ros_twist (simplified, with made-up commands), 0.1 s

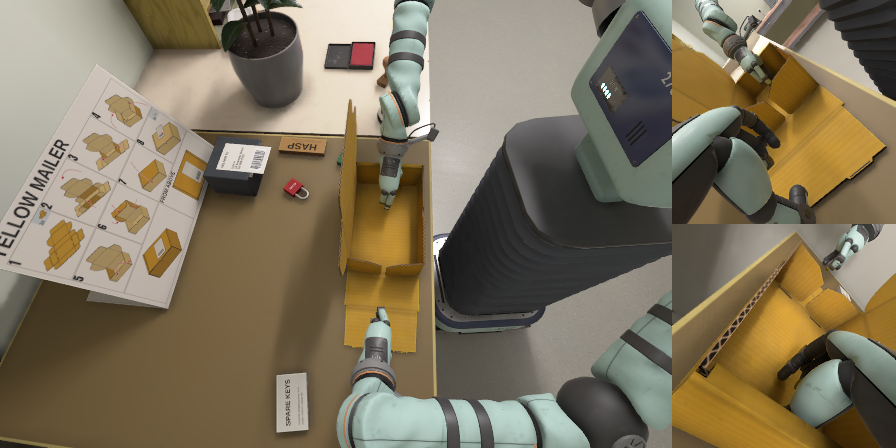R 428 -12 15, 0 0 -100, 31 95 0, 20, tips 13 17 104, 13 62 105, 5 36 61. L 483 299 44, -2 -17 -99, 11 98 -17, 29, tips 13 -11 90, 13 -68 91, 5 -37 62. Base. Camera 520 371 680, 5 -44 -90, -100 4 -7

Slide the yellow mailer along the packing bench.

right_twist: {linear: {x: 0.000, y: 0.000, z: 0.000}, angular: {x: 0.00, y: 0.00, z: 0.00}}
right_gripper: {position: 0.024}
right_thumb: {thumb_x: 0.000, thumb_y: 0.000, thumb_z: 0.000}
right_index: {index_x: 0.000, index_y: 0.000, index_z: 0.000}
right_middle: {middle_x: 0.000, middle_y: 0.000, middle_z: 0.000}
left_twist: {linear: {x: -0.004, y: 0.000, z: -0.109}, angular: {x: 0.00, y: 0.00, z: 0.00}}
left_gripper: {position: 0.029}
left_thumb: {thumb_x: 0.000, thumb_y: 0.000, thumb_z: 0.000}
left_index: {index_x: 0.000, index_y: 0.000, index_z: 0.000}
left_middle: {middle_x: 0.000, middle_y: 0.000, middle_z: 0.000}
cmd_vel: {linear: {x: 0.000, y: 0.000}, angular: {z: 0.00}}
